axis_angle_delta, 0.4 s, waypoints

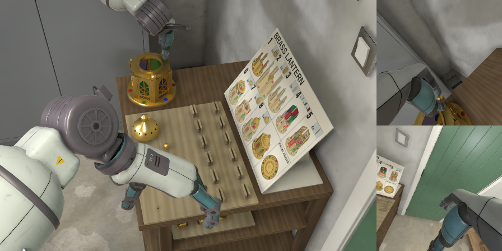R 492 -488 428, 0 -1 -100, 90 -44 0, 119, tips 21 -14 152, 30 130 154, 6 130 155. L 707 253 140, 0 0 -100, -36 -93 -1, 6, tips 22 -39 153, 23 -78 154, 9 -54 92. Base. Camera 382 -878 1109, 22 62 -75, 95 -32 2

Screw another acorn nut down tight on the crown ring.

right position: 0.0 0.0 0.0; thumb: 0.0 0.0 0.0; middle: 0.0 0.0 0.0
left position: 0.0 0.1 0.0; rotation: -0.01 0.02 -1.00 22.3; gripper: 0.6; thumb: 0.0 0.1 0.0; index: 0.0 0.3 0.0; middle: 0.0 0.0 0.0
base: 0.0 0.0 0.0
